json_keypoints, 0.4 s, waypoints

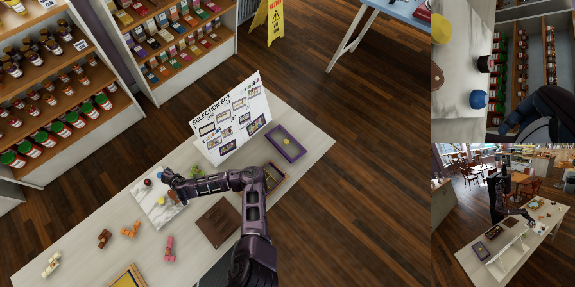R 516 -337 88, 26 -56 -79, 92 39 3, 20, tips 13 17 104, 12 62 106, 5 36 62, -8 34 56, -18 33 50. Base. Camera 152 -210 1008, 26 -35 -90, -88 -48 -6
{"arm": {"points": [484.8, -270.7, 182.5, 498.0, -345.2, 87.2, 534.4, -329.8, 88.5], "thumb": [12.6, 16.8, 104.3], "index": [12.4, 61.6, 105.7], "middle": [5.2, 36.3, 62.3], "ring": [-8.2, 33.8, 55.5], "little": [-18.3, 32.7, 49.9]}, "base": [0.0, 0.0, 0.000]}

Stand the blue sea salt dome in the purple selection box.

{"arm": {"points": [566.0, -241.6, 166.2, 577.3, -316.4, 70.9, 613.9, -302.1, 72.2], "thumb": [12.1, 16.0, 104.4], "index": [12.3, 61.3, 105.7], "middle": [5.2, 36.4, 62.6], "ring": [-8.2, 33.8, 55.6], "little": [-18.2, 32.7, 50.0]}}
